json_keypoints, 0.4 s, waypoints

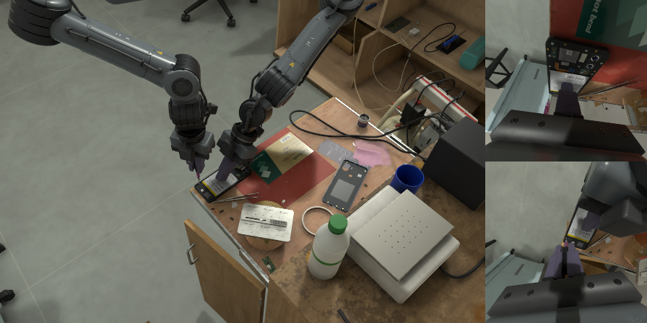R 497 9 837, 0 0 -100, 56 83 0, 11. L 504 71 775, 24 -51 -82, 90 43 0, 0. Camera 1137 -33 1696, -58 15 -80, 26 97 -1
{"right": {"points": [497.5, 8.5, 957.2, 488.5, -4.4, 837.2, 506.1, 21.5, 837.2]}, "left": {"points": [475.1, 132.7, 873.9, 512.8, 75.3, 775.0, 494.7, 66.8, 775.1]}}

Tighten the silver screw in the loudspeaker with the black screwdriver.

{"right": {"points": [498.3, 8.6, 954.9, 492.5, 0.4, 834.9, 503.7, 17.0, 834.9]}, "left": {"points": [475.5, 132.8, 872.3, 512.6, 75.3, 773.2, 494.4, 67.0, 773.2]}}
